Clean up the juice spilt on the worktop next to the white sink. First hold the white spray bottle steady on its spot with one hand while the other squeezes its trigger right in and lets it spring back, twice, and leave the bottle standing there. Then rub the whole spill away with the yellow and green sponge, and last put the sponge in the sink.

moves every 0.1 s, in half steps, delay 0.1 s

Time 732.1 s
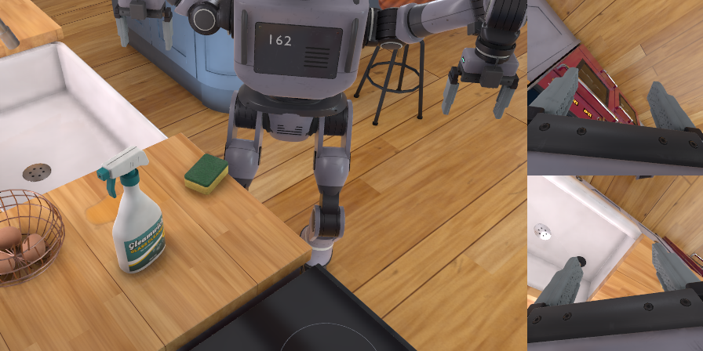C542 R437664542501600500600499491094e410626607 L613661479499600500600501492094e634630543

hold
R500506500 L500506500
R500518500e500518500 L500518500e500518500
R500534500e500536500 L500536500e500536500
R500546500e500544500 L500548500e502546499
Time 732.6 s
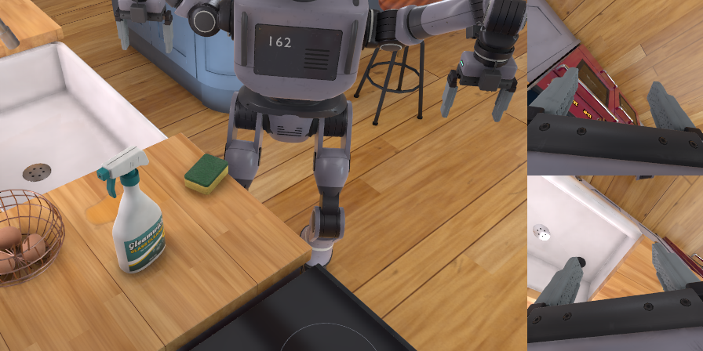C542 R437667542501600500600499491094e410627607 L613664479500600500600501492094e634631543

R500552500e497546499 L500552500e504546501
R500548500e497544499 L500546500e503544501
R500540500e500540500 L500540500e500540500
R500532500e503536501 L500530500e496536499
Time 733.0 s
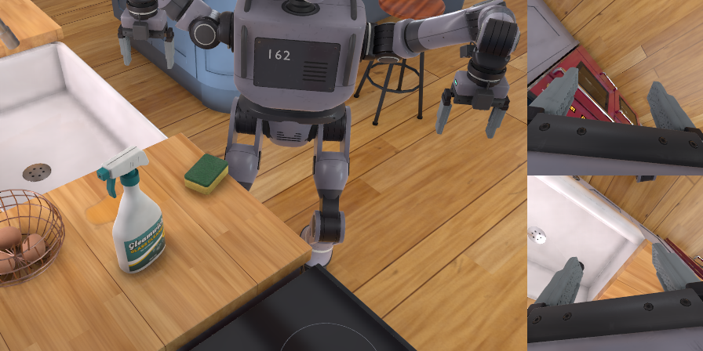C542 R437678542501600500600499491094e410637607 L613675479500600500600500492094e635641543

R500516500e504524501 L500516500e493524498
hold
hold
hold
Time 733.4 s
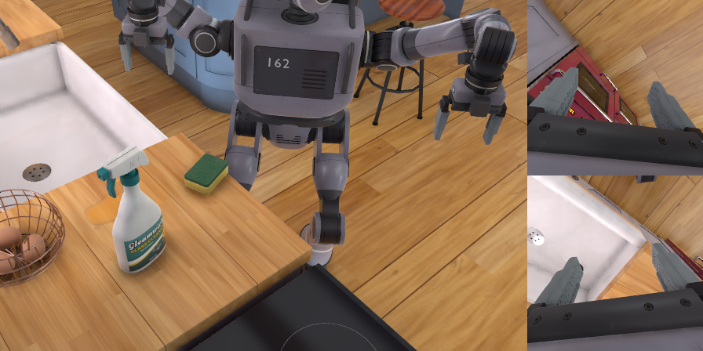C542 R437681542501600500600499491094e410642607 L613677479499600500600501492094e634647543

hold
R503492495499504490500 L475506494494500508500
R508482491497506480500 L446510489489500518500
R511474488497508473500 L425512485488500527500
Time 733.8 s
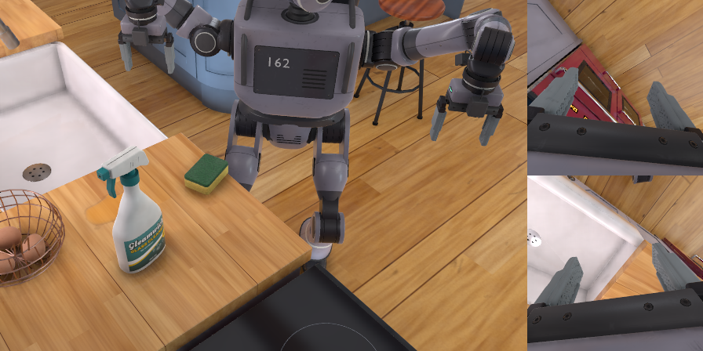C542 R437680541506600499599494490094e410643607 L610678478495600497600504492094e634647543

R513470487496512470500 L418514483488498532500
R512468485495514466500 L414516483489496535500
R511468483495512466500 L414512483491496537500e509518495
R513468483495512466500 L416512484493494536500e506514494
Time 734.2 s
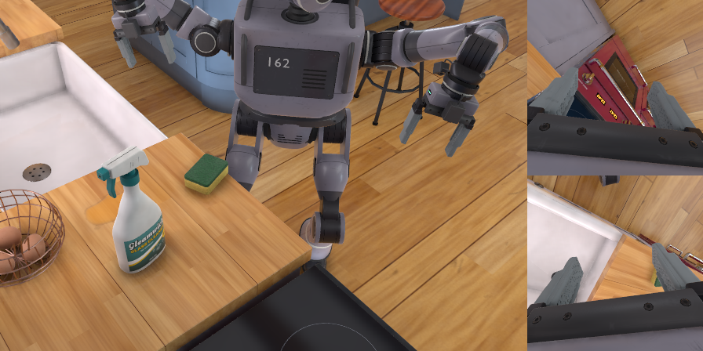C542 R439673538529596494594471482094e408646607 L592681474472595489596527493094e636650542

R513468483495514468500 L419512485496494537500e506518492
R511468483494516468500 L422510487498492539500
R511468482494516468500 L423508486502492537500
R510468480493514467500 L424508488504490537500
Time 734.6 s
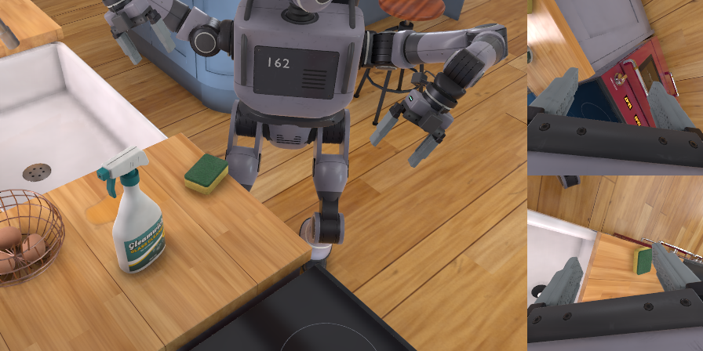C542 R442666534550585486581448474094e405650606 L574684471448584484585552497094e637654540

R510470480494514468500 L428508488506490536500
R510470480494516468500 L430508488508490535500
R510472480493516467500 L433508489510488535500e492518482
R509472478493516467500 L433508489511488532500
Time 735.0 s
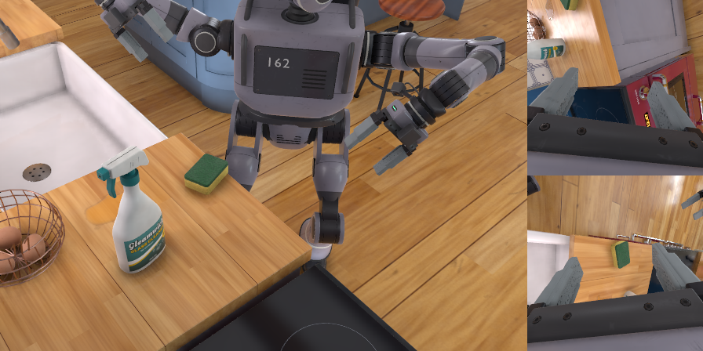C542 R444659530567570475563429469094e402655606 L558685468429568483568573506094e637660536

R509472478494516468500 L435506490513488532500
R509474476494514468500 L437506490515488533500
R507474477494514468500 L439506489515488533500
R507476477495516468500 L439506489517486530500
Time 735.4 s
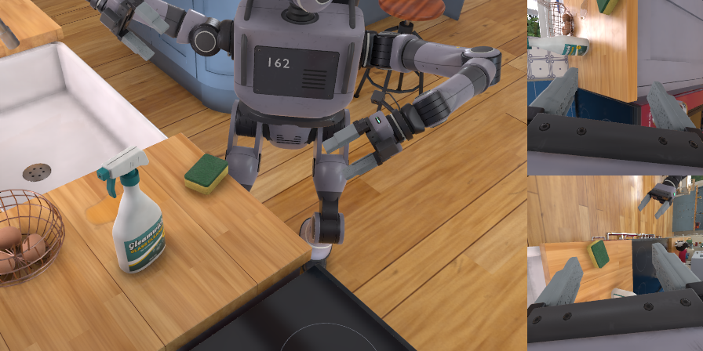C542 R446653525578551464540414467094e399661607 L544687466416551482548586520094e635665532

R507478477495516466500 L444504490519486530500
R506478475495514466500e487542500 L444506490519486530500
R504480473495514468500e490536497 L444506490519486530500
R504480473495514468500 L446506489520486527500
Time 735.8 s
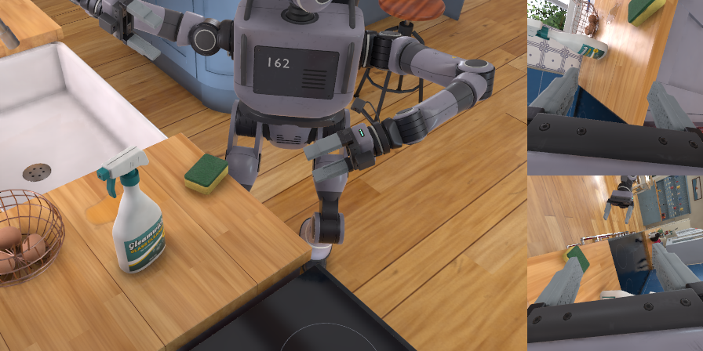C542 R447649519584529453513407467094e396670606 L531688463408534479525590536094e631672528

R503482472497514465500 L447504488522486526500
R502484470497514465500 L447504488524486526500
R502486470497514467500 L447506488524486526500
R502486470499514466500 L449506488523484524500
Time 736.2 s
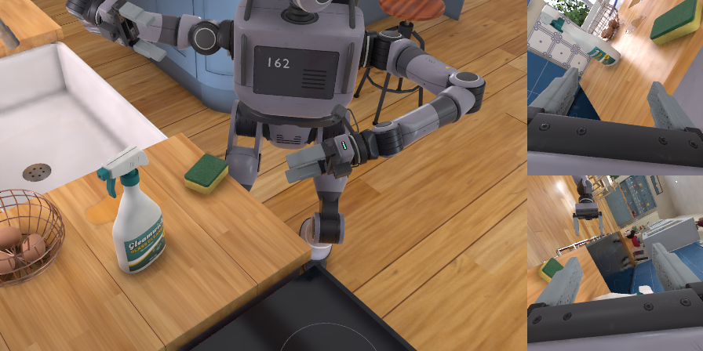C542 R448645513583506444486406469094e394680604 L520689461406520473503585553094e626678523

R502488468501514466500 L452506489525484523500
R501490466501512466500 L450506490525486523500
R501494466501512466500 L451506487525486523500
R500496464503512465500 L452508489527484523500
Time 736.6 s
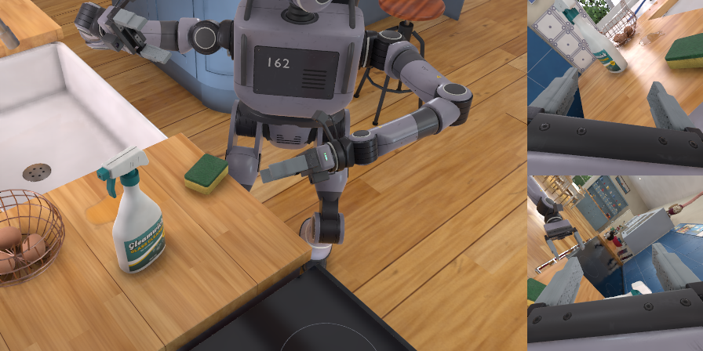C542 R448643506576486436460413471094e394689600 L509690458407509465482573566094e619684520

R497498461505510465500 L452508489526484521500
R497500459505510465500 L454508488528484520500
R496502457507510466500 L455508486528484520500
R497506453509508465500 L454508488527484518500
